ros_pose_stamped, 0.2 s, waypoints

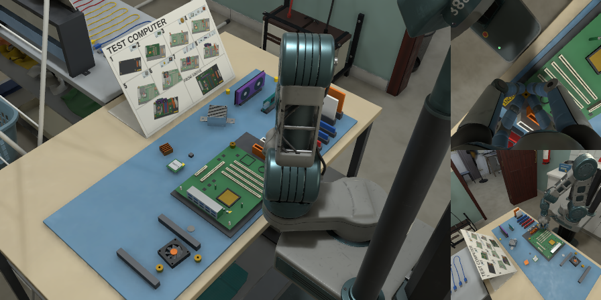R 312 -58 59, -1 0 -100, 100 0 -1, 13, tips 0 -15 157, 15 0 157, 0 17 157, -16 0 157. Base. Camera -167 724 1070, 46 -52 -72, -75 -66 1
pose: {position: {x: 0.3116, y: -0.0582, z: 0.0590}, orientation: {x: -0.708, y: -0.706, z: 0.001, w: 0.004}}
gripper: {position: 0.0126}
thumb: {thumb_x: 0.0000, thumb_y: -0.0147, thumb_z: 0.1571}
index: {index_x: 0.0153, index_y: 0.0000, index_z: 0.1571}
middle: {middle_x: 0.0000, middle_y: 0.0169, middle_z: 0.1570}
ring: {ring_x: -0.0164, ring_y: 0.0000, ring_z: 0.1568}
base: {forward: 0.0000, left: 0.0000, turn_left: 0.000}

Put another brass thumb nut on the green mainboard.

pose: {position: {x: 0.3115, y: -0.0578, z: 0.0572}, orientation: {x: -0.707, y: -0.707, z: 0.000, w: 0.002}}
gripper: {position: 0.0000}
thumb: {thumb_x: 0.0000, thumb_y: -0.0054, thumb_z: 0.1528}
index: {index_x: 0.0012, index_y: 0.0010, index_z: 0.1501}
middle: {middle_x: 0.0000, middle_y: 0.0022, middle_z: 0.1495}
ring: {ring_x: -0.0024, ring_y: 0.0010, ring_z: 0.1498}
